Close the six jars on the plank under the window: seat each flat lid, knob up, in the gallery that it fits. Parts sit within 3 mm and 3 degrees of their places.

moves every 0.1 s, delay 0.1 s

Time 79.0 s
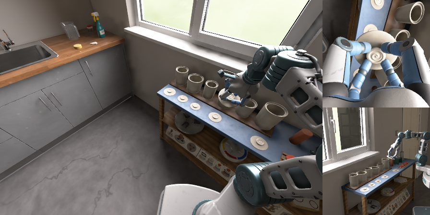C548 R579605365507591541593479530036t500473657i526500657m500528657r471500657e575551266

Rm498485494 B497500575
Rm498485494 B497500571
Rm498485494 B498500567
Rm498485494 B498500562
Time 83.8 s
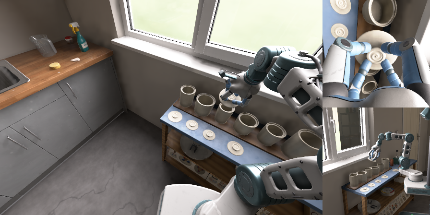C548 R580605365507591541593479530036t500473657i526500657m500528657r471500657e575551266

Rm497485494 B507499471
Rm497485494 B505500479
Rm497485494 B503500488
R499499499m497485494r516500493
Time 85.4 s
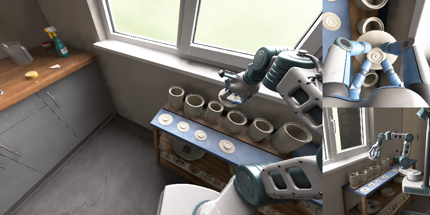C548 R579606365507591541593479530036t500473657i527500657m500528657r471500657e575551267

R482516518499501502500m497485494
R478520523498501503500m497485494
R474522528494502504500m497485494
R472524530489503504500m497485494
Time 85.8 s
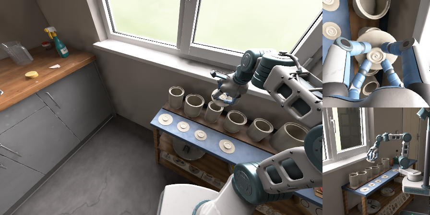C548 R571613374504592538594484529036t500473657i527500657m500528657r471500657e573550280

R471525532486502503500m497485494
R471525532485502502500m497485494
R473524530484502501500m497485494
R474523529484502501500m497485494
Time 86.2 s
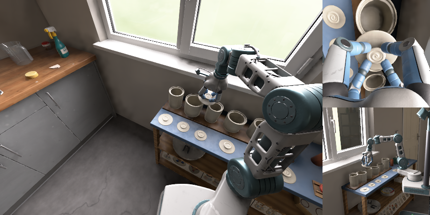C548 R558624387500598517596495528036t500473657i527500657m500528657r472500657e564554307

R477520525488502500500m497485494
R481517520492501500500m497485494
R488510512496501500500m497485494
Rm497485494
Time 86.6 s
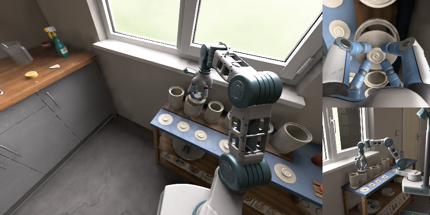C548 R550632396500600500596500526036t500473657i527500657m500528657r472500657e558562325

Rm497485494
Rm497485494
R500500500m497485494
R500503500m497485494
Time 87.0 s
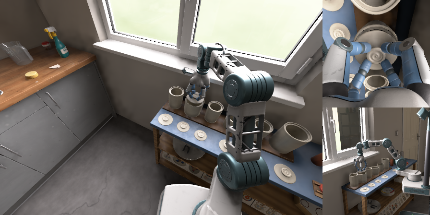C548 R549632397500600500597500526036t500473657i527500657m500528657r472500657e558562325

R500508500m497485494
R500510500m497485494
R500509500m497485494
R500508500m497485494
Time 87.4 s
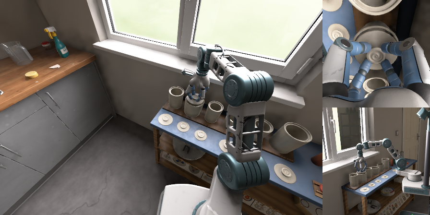C548 R549636397500600500597500526036t500473657i527500657m500528657r472500657e558562325

R500507500m497485494
R500505500m497485494
Rm497485494
Rm497485494r515500494
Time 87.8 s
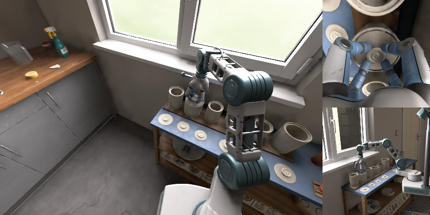C548 R549638397500600500597500526036t500473657i527500657m500528657r472500657e558563326

Rm497485494
R500501500t500508497i488500495m497487495r514500495
Rt500504499i495500498m499494498r506500498
Rt500499500i501500500m500501500r499500500
Rt500497500i503500500m500503500r497500500
Rt500496500i504500500m500504500r496500500
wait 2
Rm500502500r498500500
Rr498500500
R500496500i501500500
R500488499i502500500
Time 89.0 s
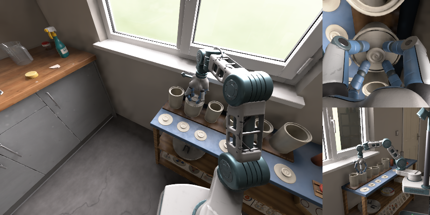C548 R549638397500600500597500526045t500468657i531500657m500532657r467500657e558563326

R500484492503500500500t500499500i502500500
R501484482507500501500
R502489470512500501500
R503496461515500502500t500499500
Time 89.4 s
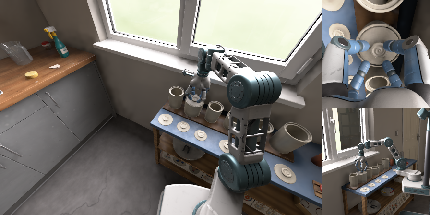C548 R549632392500600508597499526046t500467657i533500657m500533657r466500657e561556313

R504505454516500502500i501500500
R505512451515500502500
R505518451513499501500m500501500
R505522451511499501500e526498447
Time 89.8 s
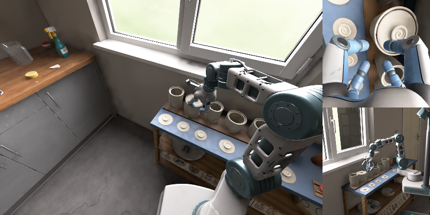C548 R550635373498595531597494525047t500467657i534500657m500533657r466500657e570550284

R505524454507500501500e524501459
R506524457e520501471
R503522464e515501481
R503518470e511500488
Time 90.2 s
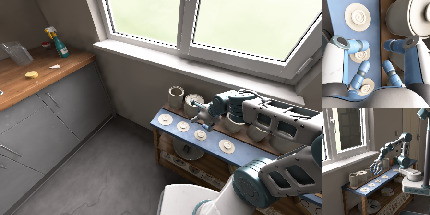C548 R552645354497592540597492524048t500467657i534500657m500534657r466500657e579550269

R502512481
R501505492499500500500
hold
hold
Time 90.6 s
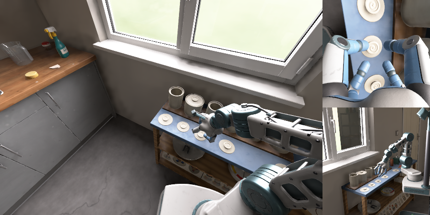C548 R553649348497592539597493524048t500467657i534500657m500534657r466500657e581550267

R501504502495500500500
R501508504490500499500
R501511507487500499500
R502513507485500499500
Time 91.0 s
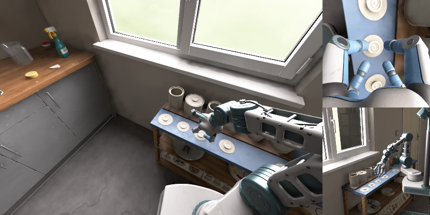C548 R553651348498595530597494525048t500467657i534500657m500534657r466500657e577550275

R503515507484500499500
R502516507484500499500
R502518506486500499500
R501520505490500499500
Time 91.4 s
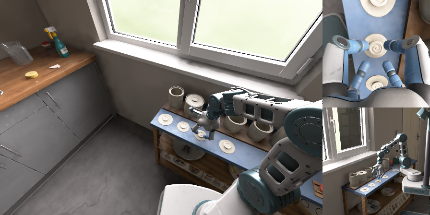C548 R554658351499600507597499526048t500467657i534500657m500534657r466500657e571552291

R501518503495500499500
R500514501
R500509500500500500500
R500507500
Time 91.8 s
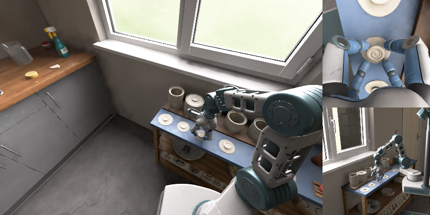C548 R554665352500600500597500526048t500467657i534500657m500534657r466500657e569554298

hold
hold
Ri499500500m500499500r501500500
Rt500504499i493500498m500494498r506500498
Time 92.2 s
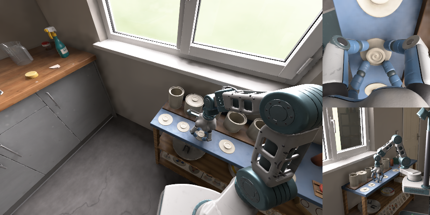C548 R554667352500600500597500526048t500467657i534500657m500533657r466500657e569555299

Rt500508498i488500496m500488496r512500496
Rt500509497i486500495m500486495r514500495
Rt500507497i489500496m500489496r512500496
Rt500507498i489500496m500489496
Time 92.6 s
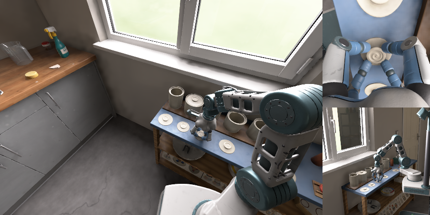C548 R555667352500600500597500526037t500472656i528500656m500527655r472500655e569555299

R500499500t500506498
R500494500i489500496
R501486500
R503478501504500500500r511500496
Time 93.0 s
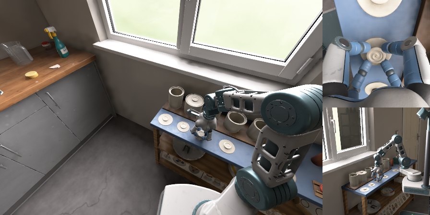C548 R555664352500600500597500526037t500472656i528500656m500527655r472500656e570554297

R505471503508500500500
R507466504512500500500
R508464506514500500500
R510463508515500500500
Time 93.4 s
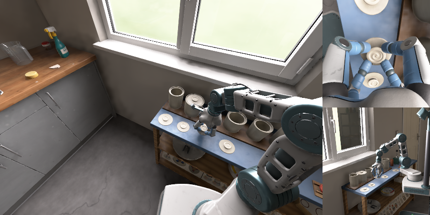C548 R557650354500599517597496525037t500472656i527500656m500527655r472500656e574551282

R512463510515500500500
R513465513513500499500
R514469516510500498500
R515474521501500499500
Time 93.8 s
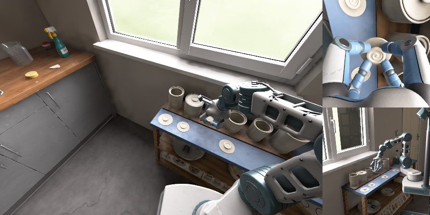C548 R563635360501594535596490524037t500472656i527500656m500527655r472500656e578550271

R516480526491500499500
R517487529486500499500
R516493530484500500500e495508555
R516498528484501500500
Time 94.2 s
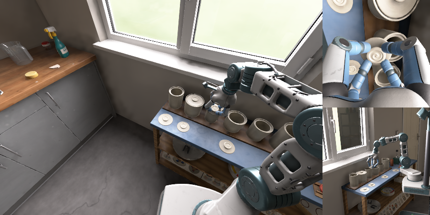C548 R570628371501598518596494526037t500472656i527500656m500527655r472500656e575552288

R516503527486501500500
R511506524489500501500
R509507518493500501500
R506504509497500500500
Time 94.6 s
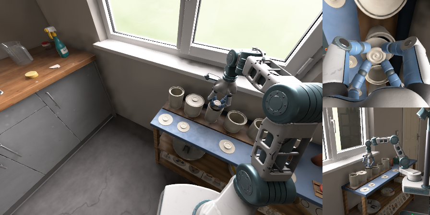C548 R576630380500600501597500526037t500472656i527500656m500527655r472500656e575558308

R502501503
hold
hold
R500504500
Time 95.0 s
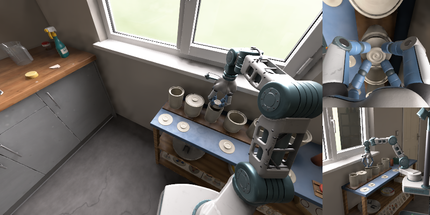C548 R576631381500600500597500526037t500472656i527500656m500527655r472500656e575558309

R500507500
R500508500
R500508500
R500508499
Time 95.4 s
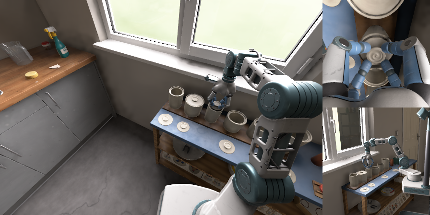C548 R577634381500600500597500526037t500472656i527500656m500527655r472500656e575558309

R500507500
hold
R500501500
hold
hold
R500501500
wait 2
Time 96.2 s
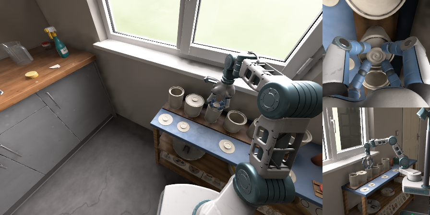C548 R577636381500600500597500526037t500471656i528500656m500528655r472500656e575559310

R500502500t500503499i494500498m500495498r506500498
Rt500499500i499500500m500499500r499500500
R500497500i501500500m500501500
R500491500t500499500i501500500m500501500r499500500
R495485498502500500500
R487483493506500499500
R478487489510500499500
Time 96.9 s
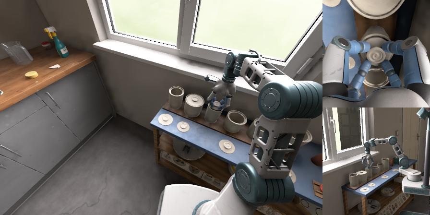C548 R575632380500600503597499526040t500470656i529500656m500529656r470500656e574556305

R471491485514500500500
R466498484516500501500t500498501i502500501m500502501r498500501
R463505482516500502500i503500501m500503501r497500501
R462512483515500503500t500497501i503500501m500504501
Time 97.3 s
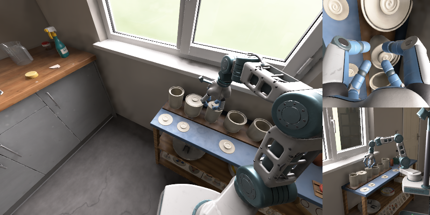C548 R562629375501597524597493525042t500469656i530500656m500530656r470500656e573551288

R462517483514499504500i503500501m500503501r498500501
R462521484510499505500
R463523486504499505500
R465524488501499504500
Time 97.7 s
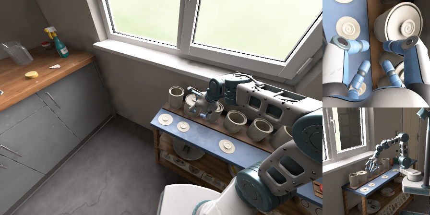C548 R545637369495591540597494524047t500467657i533500657m500533657r467500657e573550281

R468524489500499504500
R472522490499499503500
R477518492499499503500
R485512494499499502500
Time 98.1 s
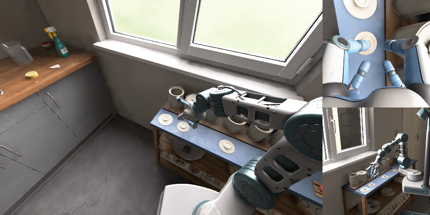C548 R532647364491591540597499526047t500467657i533500658m500533657r467500657e569551285

R493506497
hold
hold
R501499500
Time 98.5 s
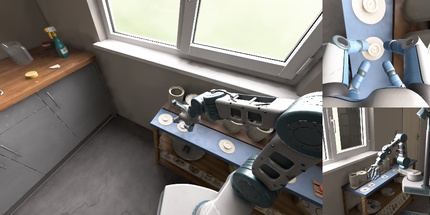C548 R529649363489591539596500526047t500467657i533500658m500533657r467500657e568551286

hold
R500500500499500500500
R501504501496500499500
R501508504492500498500
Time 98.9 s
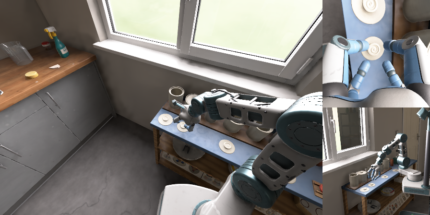C548 R529649363489592538597500526047t500467657i533500658m500533657r467500657e567551287

R501511506487500496500
R501513507484500495500
R502515507484500495500e485512534
R502517507484500496500
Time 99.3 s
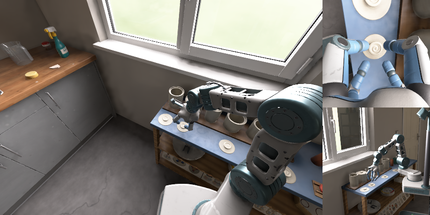C548 R530654365495598519597500526047t500467657i533500658m500533657r467500657e562554300

R502518506486500496500
R501520505489500497500
R501518502494500498500
R501514501
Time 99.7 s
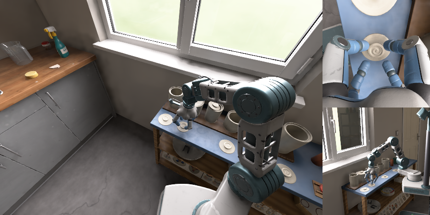C548 R531663367500600500597500526047t500467657i533500658m500533657r467500657e557559312

R500510500
R500507500
hold
R500501500
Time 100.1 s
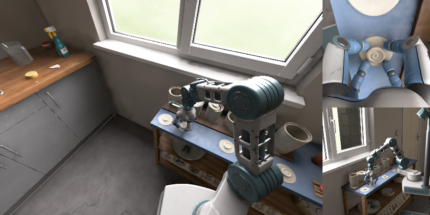C548 R531666367500600500597500526047t500467657i533500657m500533657r467500657e556560313

hold
Rr499500500
Rt500504500i495500500m500496500r505500500
hold
Rt500504500i495500500m500496500
Rt500504500i495500500m500496500r500500499
Rt500499500i495500500m500496500r499500500
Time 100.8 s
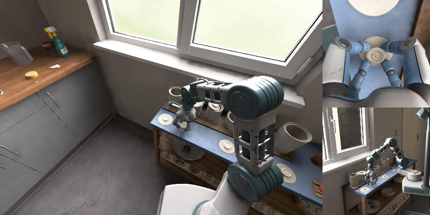C548 R531666367500600500597500526039t500471658i527500658m500529658r469500657e556560313

Rt500501500i499500500m500499500r502500500
Rt500504499i495500498m500494498r509500498
Rt500509497i489500495m500489495r515500495
R500500500t500510495i485500493m500485493r517500493
R500494500t500510496
R502487499t500509496
R509482496504500501500
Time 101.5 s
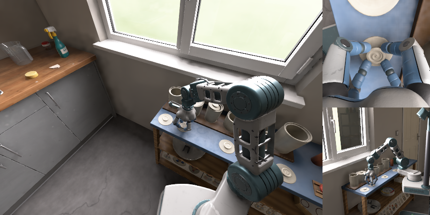C548 R531665367500600500597500526036t500472657i526500657m500527657r471500657e556559312

R519481493508500502500
R527479490512500502500
R533479488514500502500
R538478486515500501500
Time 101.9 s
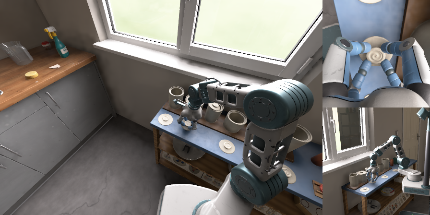C548 R540656364498599514597499526036t500472657i526500657m500527657r471500657e566553296

R542478486515501500500
R544478486514501498500
R545479486512501496500
R547480487508501495500
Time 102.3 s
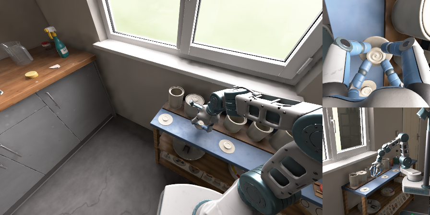C548 R558647358499594535597492524036t500472657i526500657m500527657r471500657e578550273

R548481489503501494500
R549482491500501494500
R549483492499501494500
R550485493497502495500
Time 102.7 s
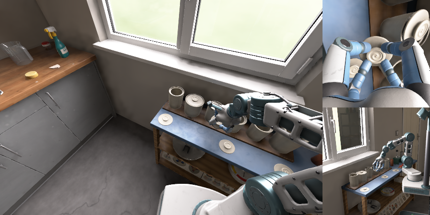C548 R579639354507592540596483523036t500472657i526500657m500527657r471500657e581550261

R551487495495502496500
R552490497491501498500
R552491498487501500500
R551493499485501502500e514503532
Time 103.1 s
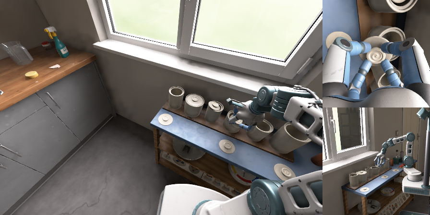C548 R601634351511595530595481523036t500472657i526500657m500527657r471500657e582550266

R549496500485501504500
R547499500485500505500
R542502501487500505500
R534505501490500505500
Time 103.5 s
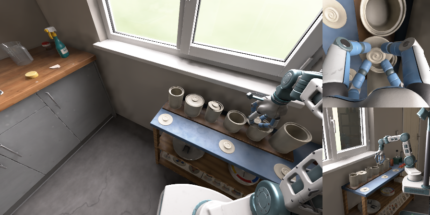C548 R622632350504600508596494526036t500472657i526500657m500527657r471500657e591554281

R527507500493500503500
R515505500
R504502500
hold
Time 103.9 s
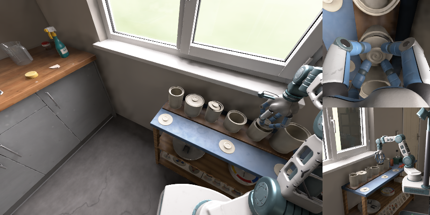C548 R631634349500600499596500526036t500472657i526500657m500527657r471500657e596557288

hold
hold
hold
R499499501
Ri486499494m499486494
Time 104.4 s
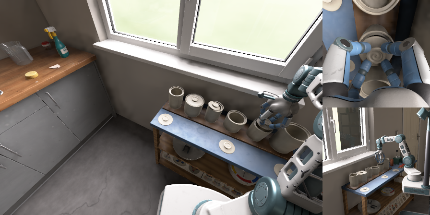C548 R631634349501600500597500526036t500472657i526500657m500527657r471500657e596557288

Rt500508497i486499494m499486494
Ri486499494m499486494r516499493
R500499500500500501500i486499494m499486494r516499493
Ri486499494m499486494r516499493
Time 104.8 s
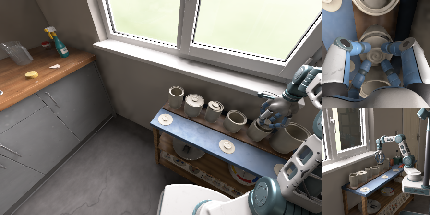C548 R631634350500600500597500526036t500472657i526500657m500527657r471500657e596557288

R500502500i486499494m499486494r515499493
R500506500i486499494m499486494r515499493
R501508500i486499494m499486494r515499494
R501508500i486499494m498486494r516499494
